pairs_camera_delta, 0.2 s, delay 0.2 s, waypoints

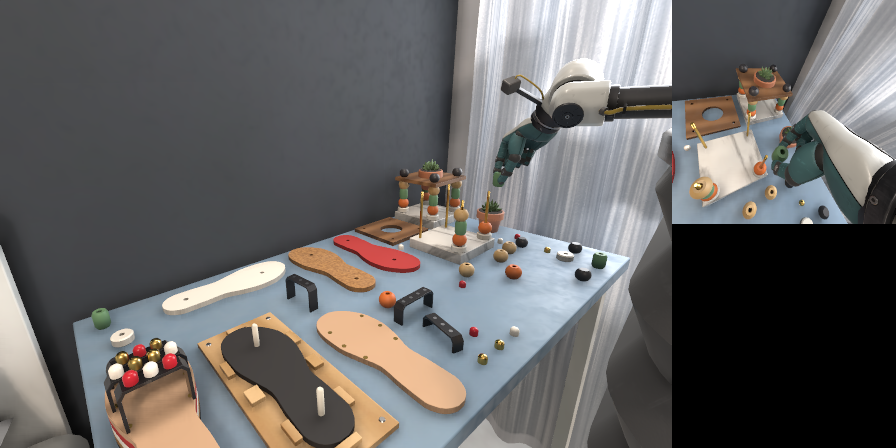R 364 -106 786, -27 90 35, 11 -33 94, 10, tips 16 29 124, 16 62 126, 7 45 63, -10 43 56, -22 42 51. Base. Camera 346, -4 -94 -33

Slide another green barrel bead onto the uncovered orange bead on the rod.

position x=-13 y=+3 z=+2 rotation rx=-0.1 ry=+0.2 rz=-0.4 grip=-10 thumb thumb_x=+1 thumb_y=+11 thumb_z=-3 index index_x=+1 index_y=-11 index_z=-3 middle middle_x=+0 middle_y=+0 middle_z=+1 ring ring_x=+0 ring_y=+0 ring_z=+0 little little_x=+0 little_y=+0 little_z=+0 | base forward=+1 left=+0 turn_left=-0.1
